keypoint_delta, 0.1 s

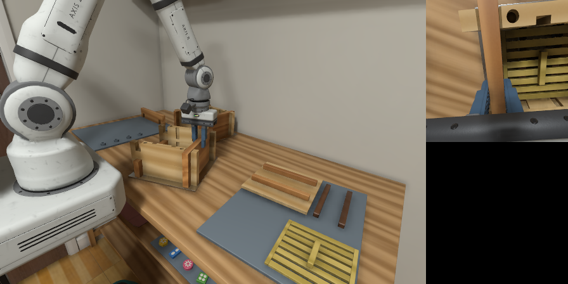R -40 299 686, 0 100 0, -95 0 31, 19. Base. Camera 413, 1 39 92, 100 -2 0

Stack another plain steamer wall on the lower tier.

R501502500508501497489500503
